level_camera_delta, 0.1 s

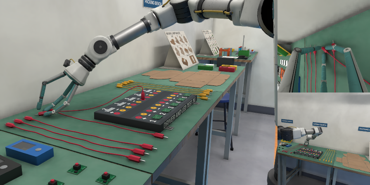R -324 283 855, -66 72 -23, 67 70 24, 21, tips 0 -18 200, 13 5 198, -16 9 199. Base. Camera 1102, 0 25 97, 100 -1 0

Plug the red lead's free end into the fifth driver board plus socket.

R500508500499500500495t500505500i497502501m504498500 B500500500
